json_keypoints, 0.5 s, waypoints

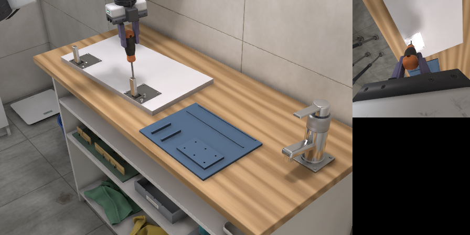R 764 276 201, 0 0 -100, 98 19 0, 31. Camera 481 -944 778, 27 78 -57, 94 -35 -4
{"arm": {"points": [763.2, 275.9, 320.9, 738.6, 270.8, 200.8, 788.9, 280.5, 201.1]}}

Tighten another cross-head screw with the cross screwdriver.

{"arm": {"points": [759.3, 279.1, 319.7, 748.8, 296.5, 199.6, 771.6, 261.6, 199.8]}}
